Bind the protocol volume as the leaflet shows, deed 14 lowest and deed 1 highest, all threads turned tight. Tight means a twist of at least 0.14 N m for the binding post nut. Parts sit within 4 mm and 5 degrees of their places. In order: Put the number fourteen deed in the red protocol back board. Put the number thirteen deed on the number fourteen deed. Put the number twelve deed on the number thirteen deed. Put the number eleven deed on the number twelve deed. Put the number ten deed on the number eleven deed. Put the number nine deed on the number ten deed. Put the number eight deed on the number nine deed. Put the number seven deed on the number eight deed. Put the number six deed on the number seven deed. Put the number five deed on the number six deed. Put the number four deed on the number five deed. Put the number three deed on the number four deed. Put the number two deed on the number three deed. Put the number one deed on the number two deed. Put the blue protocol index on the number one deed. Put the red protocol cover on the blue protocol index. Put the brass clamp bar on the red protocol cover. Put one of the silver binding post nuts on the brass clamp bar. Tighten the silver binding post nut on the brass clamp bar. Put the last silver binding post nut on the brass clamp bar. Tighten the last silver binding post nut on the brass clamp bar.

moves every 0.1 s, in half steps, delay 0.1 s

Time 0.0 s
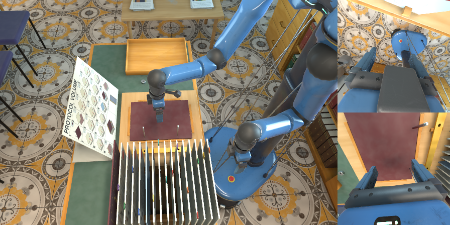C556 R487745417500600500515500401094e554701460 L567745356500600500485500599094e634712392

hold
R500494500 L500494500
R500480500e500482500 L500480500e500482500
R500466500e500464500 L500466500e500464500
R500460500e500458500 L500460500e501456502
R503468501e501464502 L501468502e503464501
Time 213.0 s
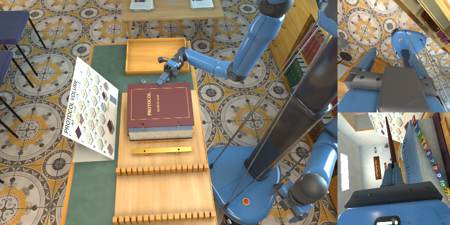C556 R486736450442510419499599513005e577706446 L601736307500600500453500588094e653703363

R502502499497500499500
hold
R500496500
hold
hold
R502500499
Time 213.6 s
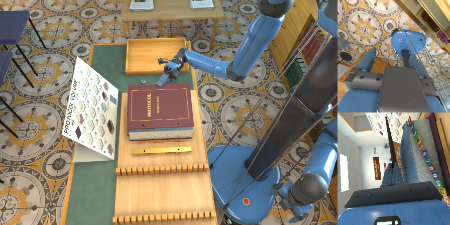C556 R486737450442510419500599513005e577706446 L601736307500600500453500588094e653703363

R502504499
R502508499496500500500
R500510500
R500512500498500501500
R502512499
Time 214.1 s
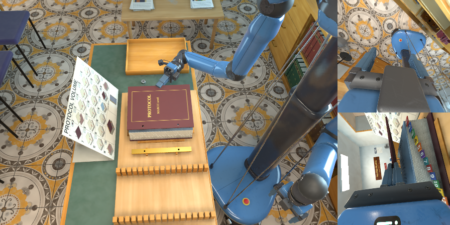C556 R486740450442510419499599512005e576706447 L601736307500600500453500588094e653703363

R502506499
hold
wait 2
R503502501
R501508502496500500500
R501514502493500499500
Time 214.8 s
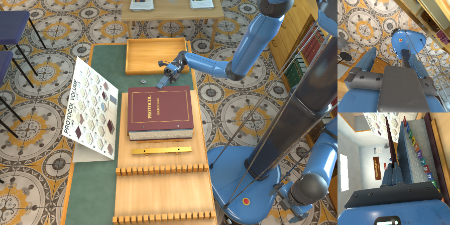C556 R487742450442510419499599512005e575706448 L601736307500600500453500588094e653703363

R501514502493500499500
R501512502496500502513
R500506500498500501500
hold
hold
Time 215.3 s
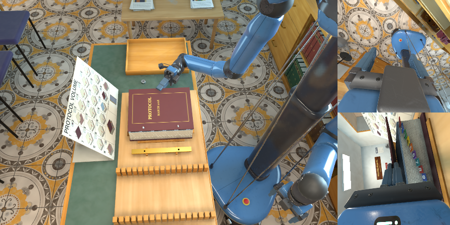C556 R487745450442507419499600509005e573705449 L601736307500600500453500588094e653703363

hold
hold
hold
hold
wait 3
R501500511
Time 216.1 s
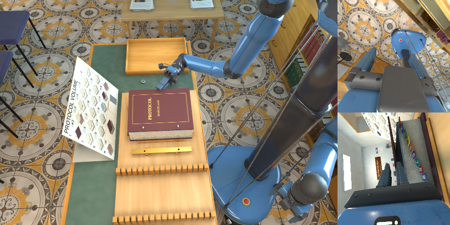C556 R487745450442507419500600509018e573705449 L601736307500600500453500588094e653703363

R500500524
R498498534
R497496537
R499484522504494505500
R500474504507488510522
